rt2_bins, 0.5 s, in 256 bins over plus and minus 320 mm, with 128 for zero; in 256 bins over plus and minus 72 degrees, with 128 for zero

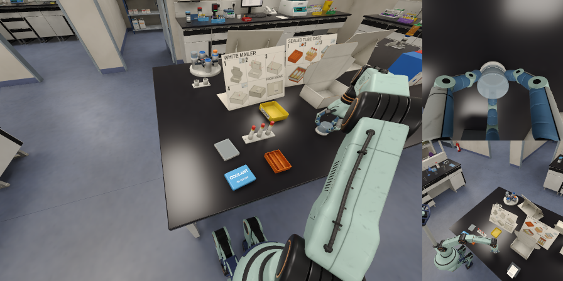R 378 -526 46, 0 0 -100, 91 -42 0, 46, tips 0 -31 146, 26 17 146, -28 16 146. Base. Head -17 50. Camera 61 187 553, 61 -19 -77, -30 -95 0

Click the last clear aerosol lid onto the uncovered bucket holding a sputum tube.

0 128 128 137 128 128 128 198 128 128 128 128 128 128 128 128 128 128 128 128 128 128
